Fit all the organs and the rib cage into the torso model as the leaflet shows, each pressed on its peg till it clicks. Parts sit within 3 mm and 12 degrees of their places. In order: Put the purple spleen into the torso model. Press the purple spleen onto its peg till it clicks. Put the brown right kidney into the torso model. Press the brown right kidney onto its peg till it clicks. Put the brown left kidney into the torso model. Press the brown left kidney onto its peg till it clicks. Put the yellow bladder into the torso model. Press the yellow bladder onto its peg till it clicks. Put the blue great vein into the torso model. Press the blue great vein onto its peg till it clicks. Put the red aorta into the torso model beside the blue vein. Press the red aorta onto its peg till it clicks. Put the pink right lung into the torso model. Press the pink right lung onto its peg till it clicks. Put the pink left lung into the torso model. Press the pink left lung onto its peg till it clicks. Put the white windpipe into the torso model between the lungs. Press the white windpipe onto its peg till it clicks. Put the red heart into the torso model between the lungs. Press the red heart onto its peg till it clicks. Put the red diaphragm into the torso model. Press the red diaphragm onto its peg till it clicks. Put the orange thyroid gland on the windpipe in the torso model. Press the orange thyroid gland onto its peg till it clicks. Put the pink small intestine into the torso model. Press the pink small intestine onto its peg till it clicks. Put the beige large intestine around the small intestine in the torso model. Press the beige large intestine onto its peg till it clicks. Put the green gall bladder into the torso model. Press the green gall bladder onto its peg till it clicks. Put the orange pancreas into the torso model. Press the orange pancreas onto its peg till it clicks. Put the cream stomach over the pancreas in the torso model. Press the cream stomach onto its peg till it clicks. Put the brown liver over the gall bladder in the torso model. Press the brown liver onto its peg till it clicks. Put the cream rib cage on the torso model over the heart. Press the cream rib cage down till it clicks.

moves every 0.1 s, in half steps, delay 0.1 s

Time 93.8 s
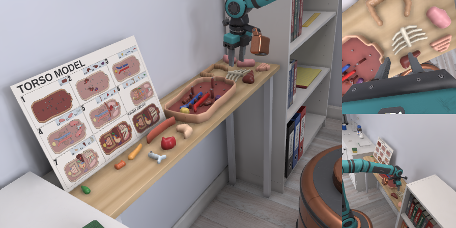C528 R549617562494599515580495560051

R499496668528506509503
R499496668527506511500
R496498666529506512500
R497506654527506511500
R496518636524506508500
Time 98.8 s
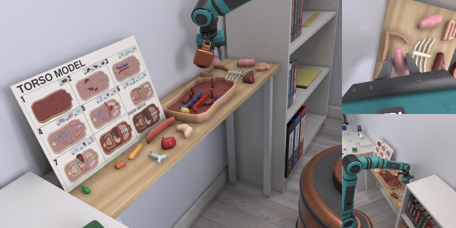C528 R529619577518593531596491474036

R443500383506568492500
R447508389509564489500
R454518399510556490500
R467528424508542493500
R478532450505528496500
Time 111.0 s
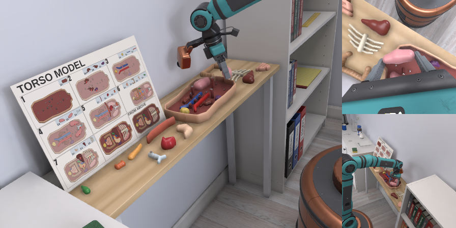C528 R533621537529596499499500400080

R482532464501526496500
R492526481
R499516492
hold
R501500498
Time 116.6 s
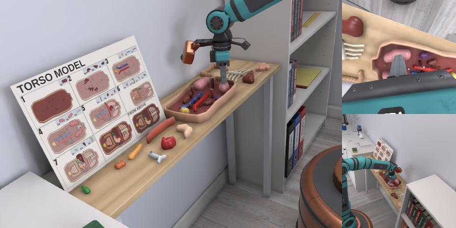C528 R532625531500600500487500401000

hold
hold
R498478496500498503500
R493458487500490503500
R476440459502468501500
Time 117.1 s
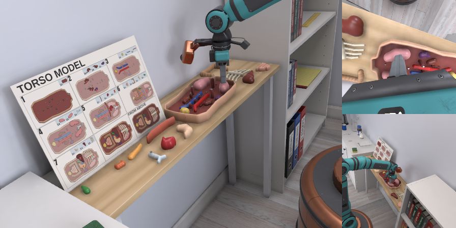C528 R532622530500600500489500401000

R456440429502444501500
R439458405500426500500
R432476392500416500510
R429492390500414500508
R428496387500412500509
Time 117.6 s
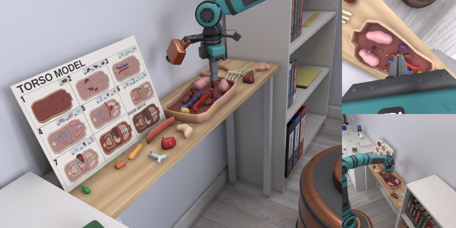C528 R521614514500600501534501406008

R427498388500412500500
R428498387498412499507
R427498388498412499500
R430498388498412499506
R429498390499412502500
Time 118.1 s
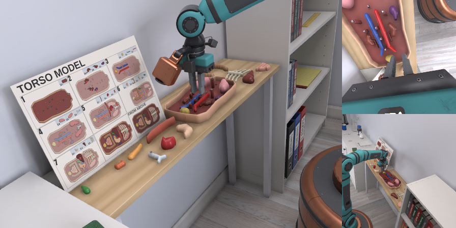C528 R503614487500600501589500454024

R429498390499412502506
R429500390498412499500
R427498388498412499500
R427500388498412499500
R429498390499412502500
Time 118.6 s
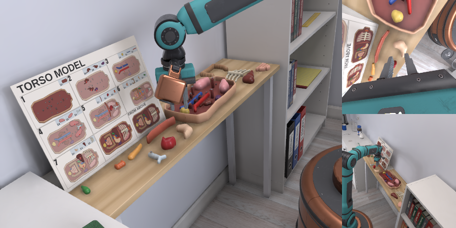C528 R487614463500600500598500519030

R429504390500412500500
R432512392500414500500
R438538404500424500500
R450560421497436500500
R468566450497458500500
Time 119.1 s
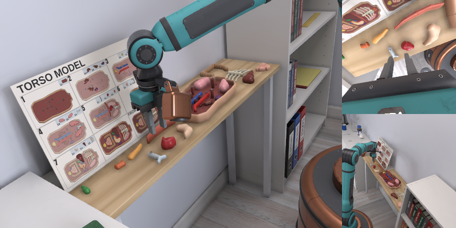C528 R473618442500600501572500569030

R484558472499478502500
R496540492
R501524498500498500500
R502510501
hold
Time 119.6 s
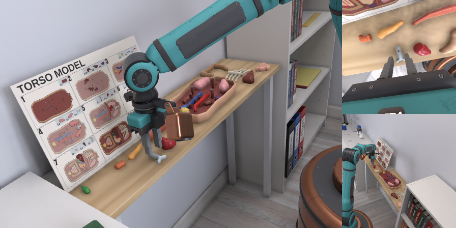C528 R470629437500600500561500579030

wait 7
R503498502
hold
hold
hold
R502512504500500500493
R504526505
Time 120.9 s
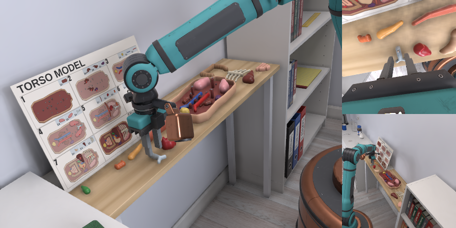C528 R470629437500600500561500579030

R504532505
R503524502
hold
hold
hold
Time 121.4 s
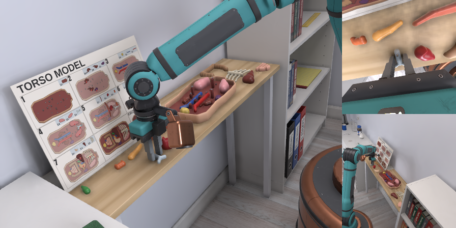C528 R470635437500600500561500579023

R502496501499500502497
hold
R502498501500500500497
hold
R502498501500500500497
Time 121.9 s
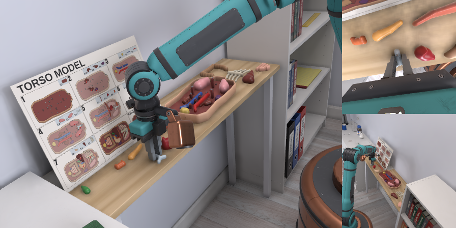C528 R470635437500600500561500579017

hold
R502496501499500502497
R502496501
R502492501
R503474502
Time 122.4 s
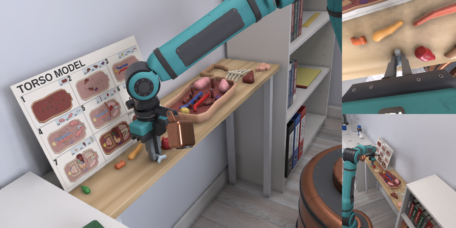C528 R470635437500600500561500579014

R505446506500502500500
R513408523500508500500
R524386544500516500500
R542394580500530500500
R559424611500544500500
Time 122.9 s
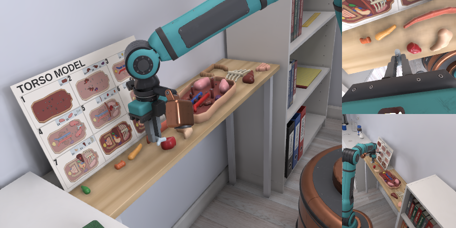C528 R472619442500600500566500575014

R572460636500552500500
R576482644500556500500
R579494647500556500500
R579500647501558498500
R579500649501558498500
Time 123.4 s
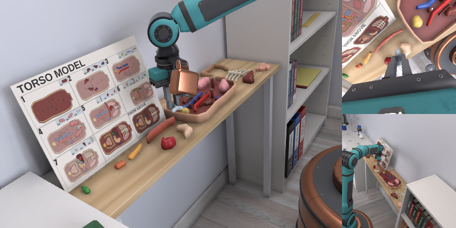C528 R489612474500600499592501540014

R579498649503558500500
R579498649502558501500
R578498648502556501500
R578500648500556500500
R577500650501556498500
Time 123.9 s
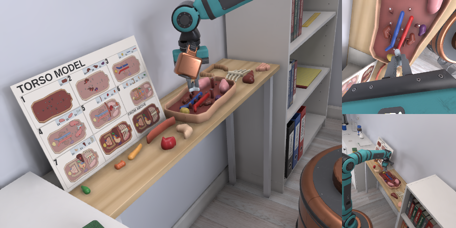C528 R506612507499600499600501497014

R579498649501558498500
R578498648503558500500
R574508640503554500500
R567518627503548500500
R550528596501536498500
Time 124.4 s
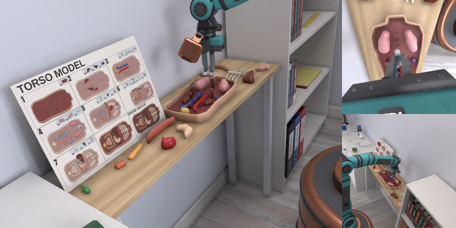C528 R522614538499600499590500457014

R532532563501524498500
R517530531503512500500
R507524510
R503514502
hold
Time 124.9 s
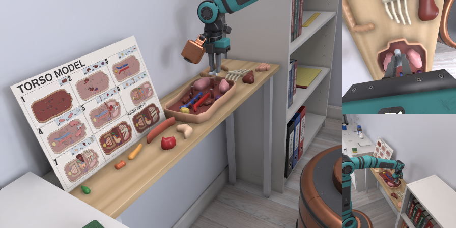C528 R527620546500600500585500447014

R500500500500500500500
hold
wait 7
R501498496
hold
hold
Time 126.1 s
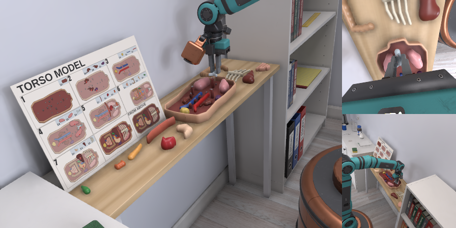C528 R527620546500600500585500447014

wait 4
R501520498
R503540500
R503554500
R503548500
R501532498500500500500
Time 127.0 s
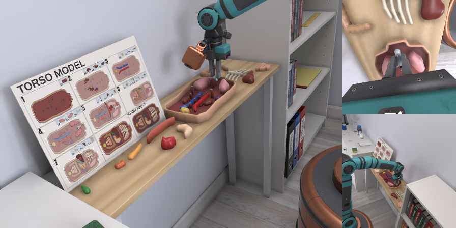C528 R527627546500600500585500447014

R501518498
R501510498
R501506498
hold
hold
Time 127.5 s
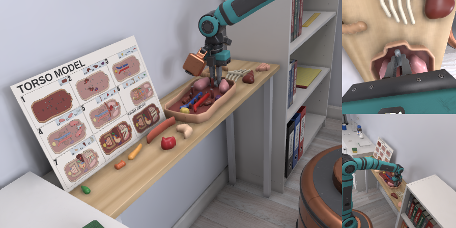C528 R527631546500600500585500447014

hold
hold
hold
R501498498500500500508
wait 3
R501490498
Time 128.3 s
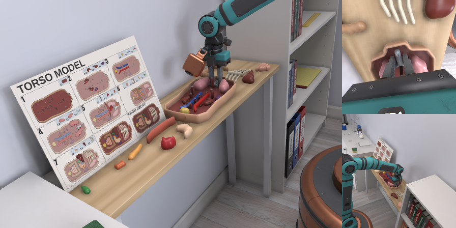C528 R527631546500600500585500447022

R500476497
R499470494
R499476494
hold
hold
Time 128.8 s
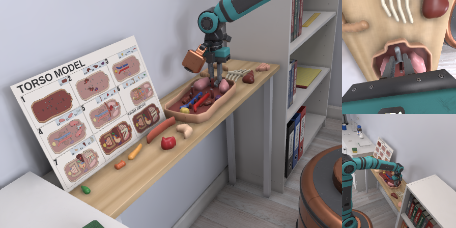C528 R526627545500600500585500447022

hold
R501498498500500500478
hold
hold
hold
R502500501
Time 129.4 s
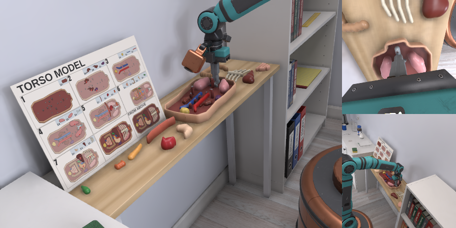C528 R526628545500600500585500447000

R502504501
R501510498
R501518498
R501524498
R501528498
R501532498
